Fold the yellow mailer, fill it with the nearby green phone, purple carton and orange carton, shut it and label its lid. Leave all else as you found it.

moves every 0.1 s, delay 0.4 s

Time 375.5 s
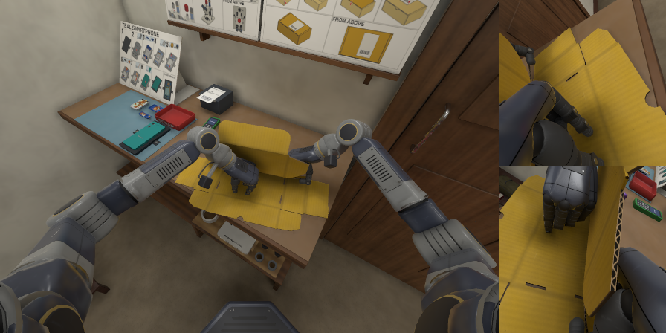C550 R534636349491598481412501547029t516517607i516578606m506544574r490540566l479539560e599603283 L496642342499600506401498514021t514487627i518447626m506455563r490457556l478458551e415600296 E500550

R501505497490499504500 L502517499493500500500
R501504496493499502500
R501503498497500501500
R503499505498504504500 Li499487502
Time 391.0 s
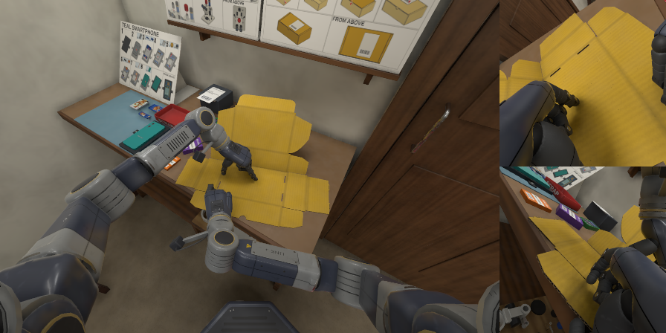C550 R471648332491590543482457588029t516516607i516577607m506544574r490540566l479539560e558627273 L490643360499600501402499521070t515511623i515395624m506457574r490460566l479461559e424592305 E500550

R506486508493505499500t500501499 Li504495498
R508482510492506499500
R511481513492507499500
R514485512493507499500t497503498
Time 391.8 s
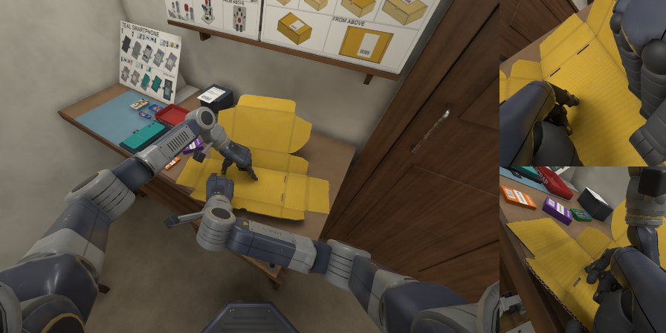C550 R475637337497595530492470595030t518515608i516577607m506544574r490540566l479539560e553622283 L491643360499600501402499521070t515510623i515394624m506457574r490460566l479461559e424592305 E500550

R551509488496509500500
R549505490496509500500t500499500 Lt498494501i504496498
R531502494t501498500
R511501498499502499500
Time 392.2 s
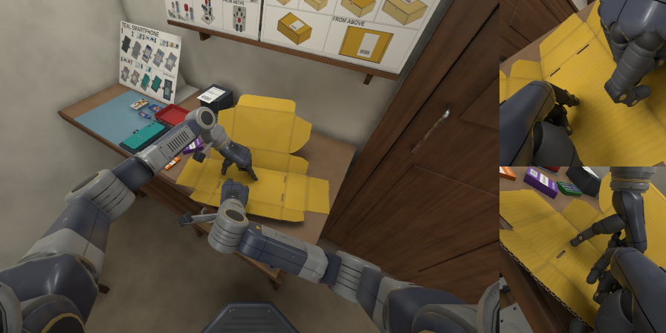C550 R490644330500597523503477597027t515518606i516577607m506544574r490540566l479539560e561630267 L490643360499600501402499521070t515511623i515395624m506457574r490460566l479461559e424592305 E500550

Rt501498500
Rt501499500
Li504497499
hold
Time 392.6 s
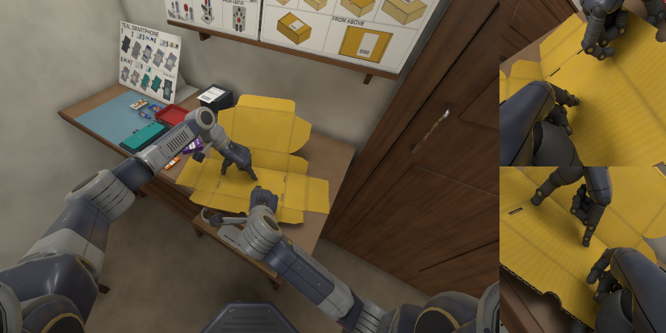C550 R506645327501598519513481597028t515518606i516577607m506544574r490540566l479539560e562633251 L490643360499600501402499521070t515510623i515394624m506457574r490460566l479461559e424592305 E500550

R502502499
hold
hold
Li504498499
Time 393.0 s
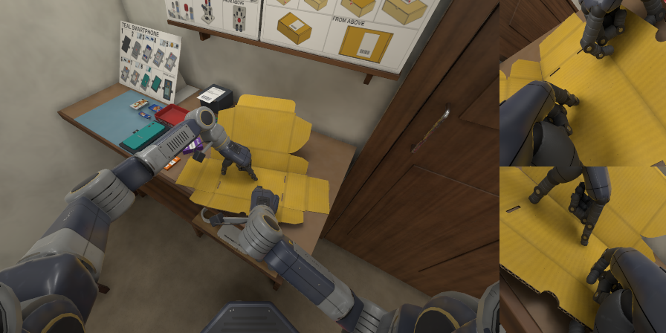C550 R506645327502598519513481597029t516517607i516577607m506544574r490540566l479539560e562633252 L490643360499600501402499521069t515510623i515394624m506457574r490460566l479461559e424592305 E500550

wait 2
R504493502500501500500
R507485505500502500500
R507481510 Li503498499
R506479514t499500500
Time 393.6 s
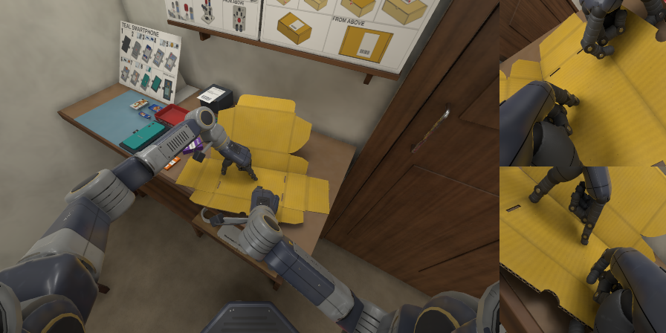C550 R506645326502598519513481597029t516517607i516577607m506544574r490540566l479539560e562633251 L490643360499600501402499521069t515510623i515394624m506457574r490460566l479461559e424592305 E500550

R506480518
R507483523e505488532
R508487526503500500500e506489525
R509492527505500500500t498503498
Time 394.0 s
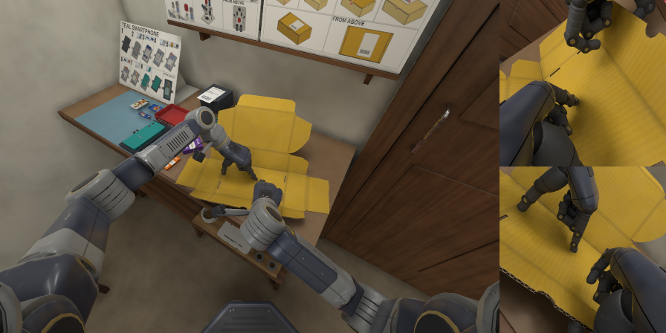C550 R508638330503598519515481597030t517515607i516577607m506544574r490540566l479539560e564631262 L490643360499600501402499521069t515510623i515394624m506457574r490460566l479461559e424592305 E500550

R509498526508500499500
R508503525511500498500t497503498
R507507521512500499500t498503498
R506508517510500499500
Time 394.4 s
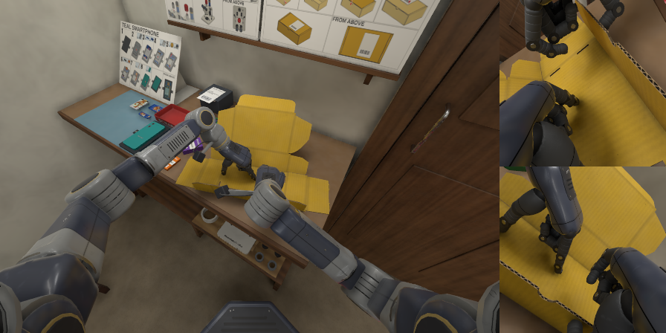C550 R510632341503597522514478596031t517515608i516577607m506544574r490540566l479539560e566627271 L490644360499600501402499521069t515510623i515394624m506457574r490460566l479461559e424592305 E500550

R504507510506500499500
R502504503501500500500
R500499493493498501500
R497496483487494502500 Li504499499
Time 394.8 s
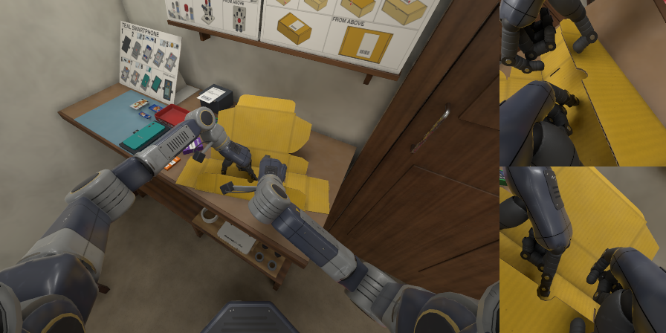C550 R513634350505593537514462592028t515518606i516577607m506544574r490540566l479539560e567629267 L490644360499600501402499521069t515510623i515394624m506457574r490460566l479461559e424592305 E500550

R497495473489489501500t500498500e504499501
R500495466492486500500
R507491463491485500500t501498500
R513488465489486500500t501498500
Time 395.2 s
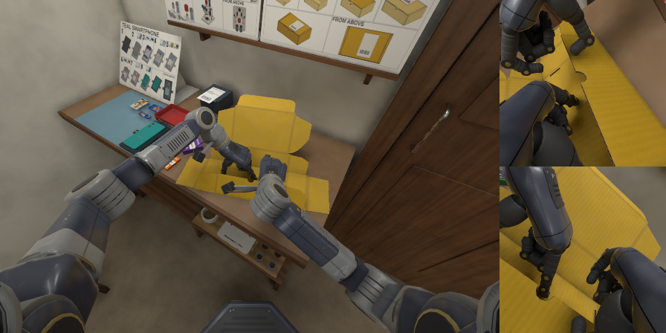C550 R512633347503596529511470595026t515519606i516577607m506544574r490540566l479539560e568628268 L490644360499600501402499521069t515510623i515394624m506457574r490460566l479461559e424592305 E500550

R510492478493491499500
R505498492t500499500
hold
hold
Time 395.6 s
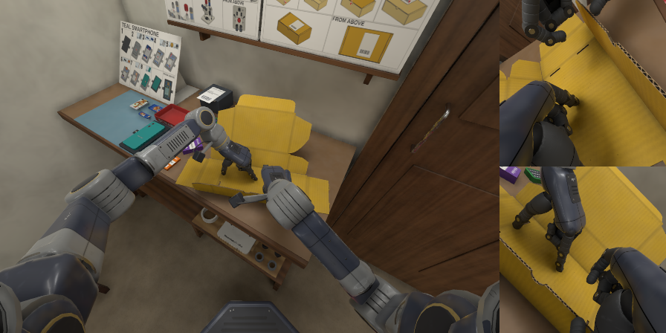C550 R514629332498599516490484598028t516517606i516577607m506544574r490540566l479539560e569630261 L490643360499600501402499521069t515510623i515395624m506457574r490460566l479461559e424592305 E500550

R512503496496494500500
R524505491494488499500e508501486
R528505489494487498500e507501484 Lt498495500
R527506490493487498500
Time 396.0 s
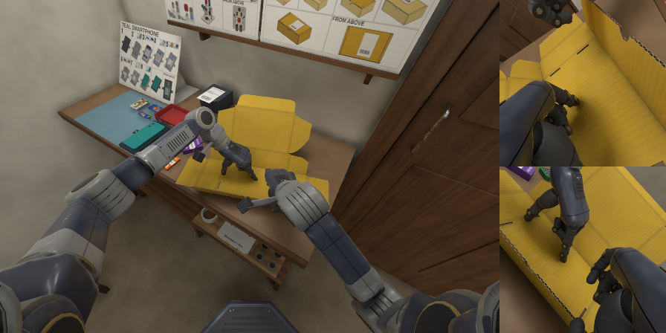C550 R515628330498599514487485598029t516517607i516577607m506544574r490540566l479539560e570630260 L490643360499600501402499521069t515510623i515395624m506457574r490460566l479461559e424592305 E500550

R525509492493487498500
R524512495494488498500
R518521503496492499500
R511528513 Lt498494501
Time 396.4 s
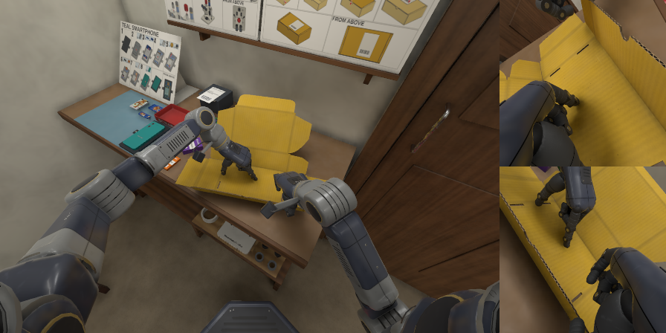C550 R525630325499600505468495595029t516517607i516577607m506544574r490540566l479539560e571631253 L490643360499600501402499521069t515510623i515395624m506457574r490460566l479461559e424592305 E500550

R508518524499498500500
R506502533500496500500
R499494536501495500500
R490494533501496500500
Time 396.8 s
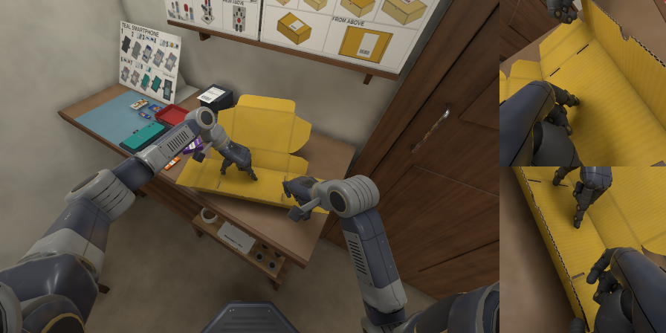C550 R533638327500600498457501590029t516517607i516577607m506544574r490540566l479539560e570632247 L490643360499600501402499521070t515511622i515395624m506457574r490460566l479461559e424592305 E500550

R479493526500496500500
R471493516500495501500e504484536
R469495505501495501500
R469498496501495500500 Li503498499
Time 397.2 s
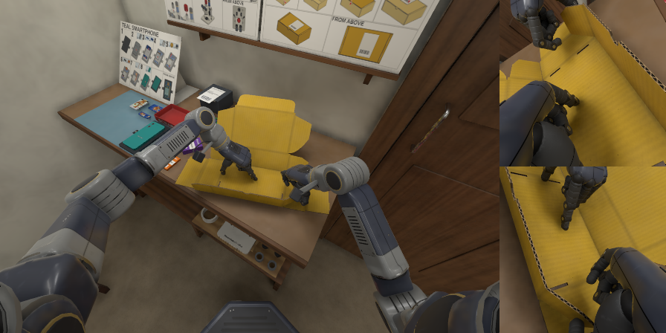C550 R532637341501600498451502587029t516516607i516577607m506544574r490540566l479539560e581626263 L490643360499600501402499521070t515511622i515395624m506457574r490460566l479461559e423592305 E500550

R473501490501496500500t501500500
R478503488500497500500
R483506486500497501500
R489506487
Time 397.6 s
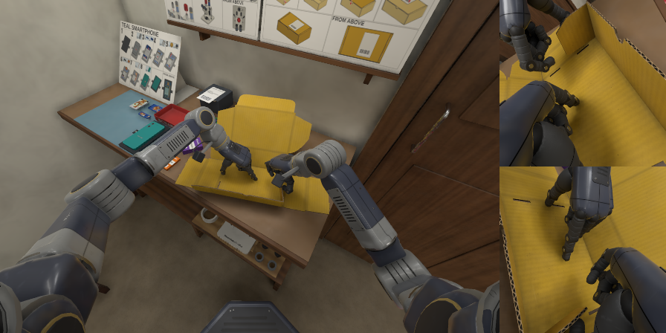C550 R518635345501600498445502583029t515516607i516577607m506544574r490540566l479539560e580621275 L490643359499600501402499521070t515511622i515395624m506457574r490460566l479461559e423592305 E500550

R512498501500499500500
R534488512
R541478505e519490502
R539472493
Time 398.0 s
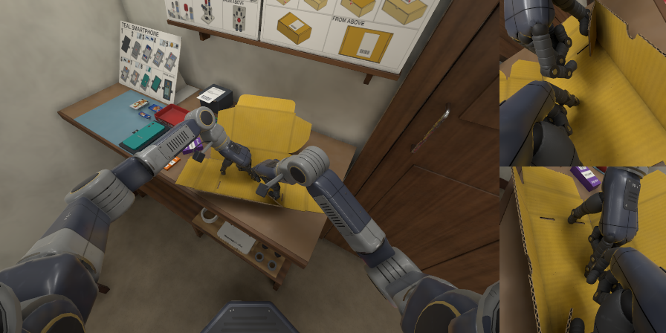C550 R510636339500600499441501581029t516516607i516577607m506544574r490540566l479539560e577623274 L490643359499600501402499521070t515511622i515395624m506457574r490460566l479461559e424592305 E500550

R537477495500503500500 Li503498499
R537486505499506500500
R539498516499509500500 Li503498499
R542508523500511500500
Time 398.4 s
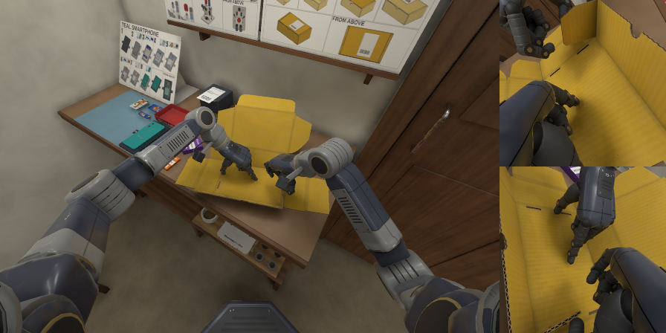C550 R525628340501600499441501581029t516516607i516577607m506544574r490540566l479539560e584620273 L490644359499600501402499521070t515511622i515395624m506457574r490460566l479461559e423592305 E500550

R544512526500511500500
R542513527500511500500e508494502
R533520527500509499500
R522528525500506499500
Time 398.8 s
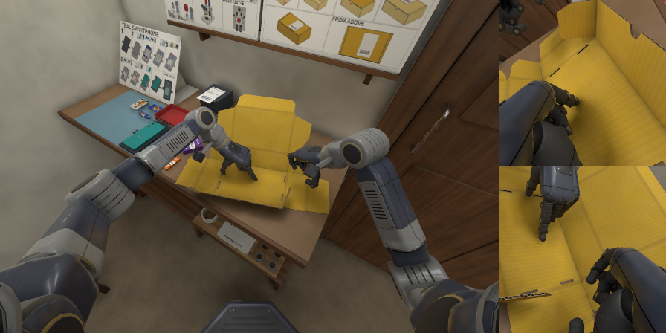C550 R543625347500600499452501588029t516516607i516577607m506544574r490540566l479539560e588619270 L490644359499600501402499521070t515511622i515395624m506457574r490460566l479461559e424592305 E500550

R504531522500503500500
R490529515
R482512493
R479494471
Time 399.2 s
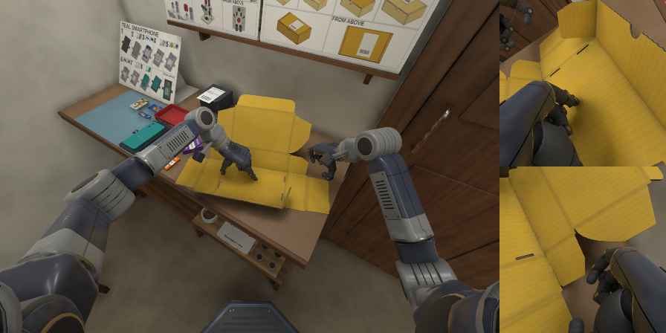C550 R557634358500600498464502593029t516516607i516577607m506544574r490540566l479539560e590618270 L490643359499600501402499521070t515511622i515395624m506457574r490460566l479461559e423592305 E500550

R478490465
R477494470
R474495482500500500500e495503500
R471495493
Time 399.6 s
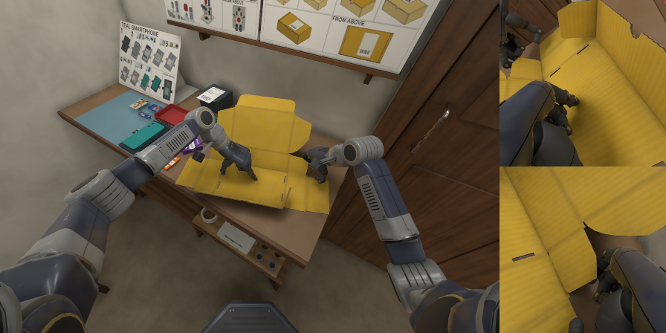C550 R550639356500600498465502594029t516516607i516578607m506544574r490540566l479539560e586622267 L490643359499600501402499521070t515511622i515395624m506457574r490460566l479461559e423592304 E500550

R471494504i500500501
R471495513
R475498521
R480502525
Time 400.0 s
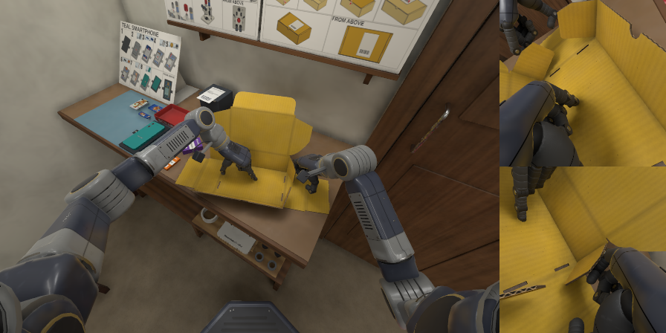C550 R539636348500600499465501594029t516516607i516577607m506544574r490540566l479539560e583624266 L490643359499600501402499521070t515511622i515395624m506457574r490460566l479461559e423592305 E500550

R485506526 Li504498499
R491508522
R507498501i500501499
R523487479e511503486
